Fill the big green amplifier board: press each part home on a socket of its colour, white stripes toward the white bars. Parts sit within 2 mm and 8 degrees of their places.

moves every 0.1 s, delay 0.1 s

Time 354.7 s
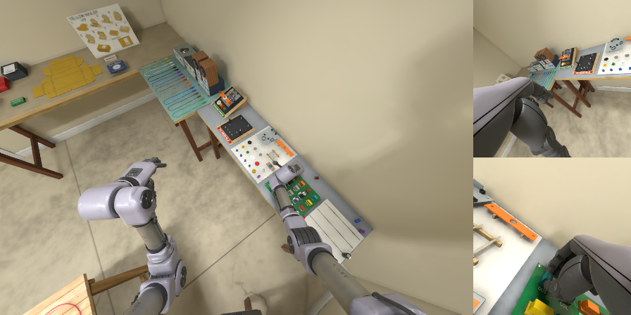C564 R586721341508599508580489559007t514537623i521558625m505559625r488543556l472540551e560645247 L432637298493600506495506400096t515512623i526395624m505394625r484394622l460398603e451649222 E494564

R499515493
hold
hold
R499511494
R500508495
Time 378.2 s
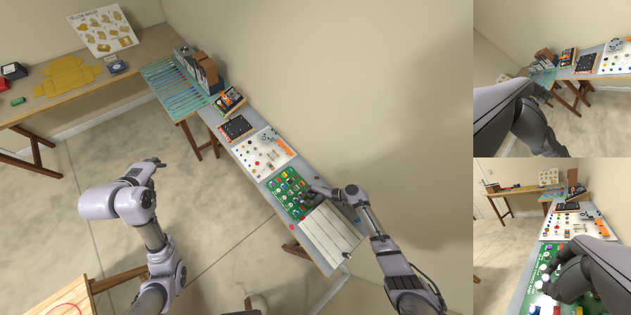C564 R590702292448577463454512588004t515533624i521557625m505545563r488543556l472541551e619630216 L432637299493600506495505400096t515512623i526395624m505394625r484394622l460398603e451649223 E494564

B512512473
B516515465
B521519456
B525522448
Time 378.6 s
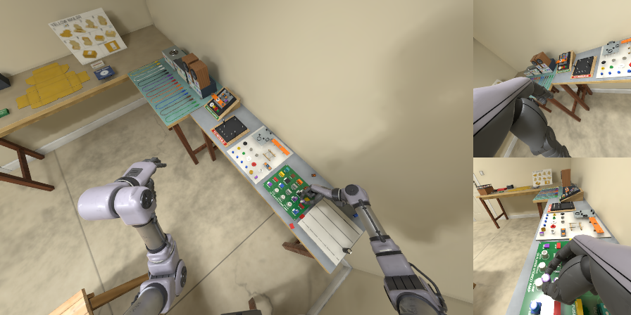C564 R584703288447577464456512589004t515533624i521557625m505545563r488543556l472541551e611631211 L426638298493600506492505400096t515512623i526395624m505394625r484394622l460398603e444650221 E494564

B528525442
B530527437
Rt501511497 B532529431
B535531427
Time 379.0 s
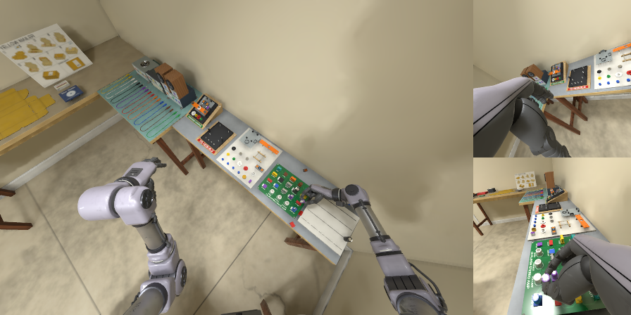C564 R588705288446577464457512590004t515533624i521557625m505545563r488543556l472541551e614633211 L430640300493600506491505401096t515512623i526395624m505394625r484394622l460398603e447652223 E494564

B537532423
B538533420
B538533421
B538533421
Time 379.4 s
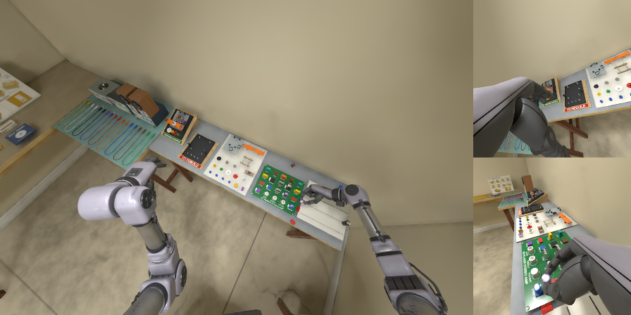C565 R590705285445577466460512591003t514533624i521557625m505545563r488543556l472541551e612633206 L432640302493600506488505401096t515512623i526395624m505394625r484394622l460398603e446652228 E494564

B538533420
B537532422
B534530428
B532529432
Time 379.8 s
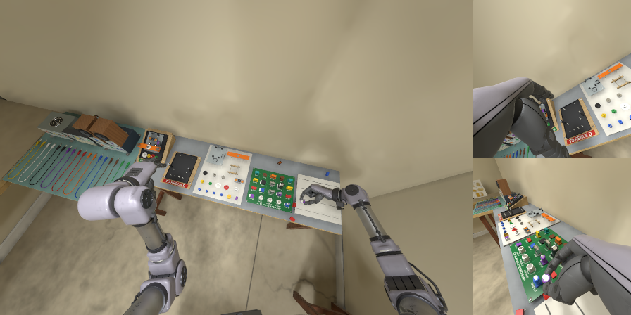C564 R586705285445577466460512591003t514533624i521557625m505545563r488543556l472541551e609633206 L428639302493600506488505401096t515512623i526395624m505394625r484394622l460398603e442652228 E494564

B531528435
B527524443
B523521450
Rt503511497 B520518457
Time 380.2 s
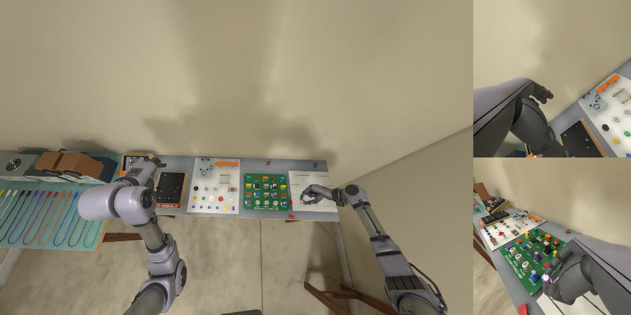C565 R589704288446577464457512590003t514533624i521557625m505545563r488543556l472541551e615632210 L431639299493600506492505400096t515512623i526395624m505394625r484394622l460398603e447651225 E494564

B516515465
B512512473
B508508482
B504504492
